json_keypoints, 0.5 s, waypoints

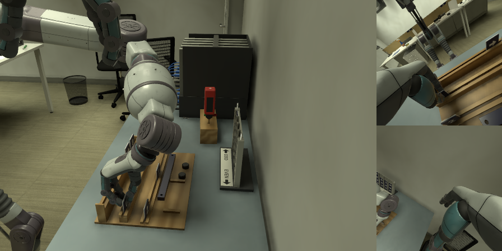R 605 -339 1339, 0 0 -100, 100 0 0, 119, tips 21 -14 152, 30 130 154, 6 130 155. L 572 -82 853, 1 0 -100, 100 -1 1, 1, tips 21 -46 153, 30 -68 155, 5 -68 154. Base. Camera 808 -720 1433, -7 88 -47, 100 8 0
{"right": {"points": [605.2, -338.2, 1459.4, 535.6, -338.6, 1339.4, 674.6, -338.6, 1339.3], "thumb": [21.3, -13.6, 151.9], "index": [29.9, 129.6, 153.6], "middle": [5.8, 130.3, 154.5]}, "left": {"points": [571.3, -82.5, 972.8, 582.6, -82.6, 852.8, 561.3, -82.4, 852.7], "thumb": [21.5, -46.2, 153.4], "index": [29.7, -67.7, 154.6], "middle": [5.5, -68.0, 154.5]}, "base": [0.0, 0.0, 0.000]}

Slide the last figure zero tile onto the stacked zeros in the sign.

{"right": {"points": [605.3, -338.3, 1459.6, 535.7, -338.7, 1339.6, 674.7, -338.7, 1339.5], "thumb": [21.2, -13.5, 151.9], "index": [30.0, 129.5, 153.6], "middle": [5.7, 130.2, 154.5]}, "left": {"points": [584.0, -71.7, 1013.3, 594.8, -70.4, 893.3, 574.9, -72.7, 893.2], "thumb": [23.3, -61.4, 148.0], "index": [29.7, -59.7, 151.5], "middle": [6.3, -64.0, 152.2]}, "base": [0.2, 0.0, 0.000]}
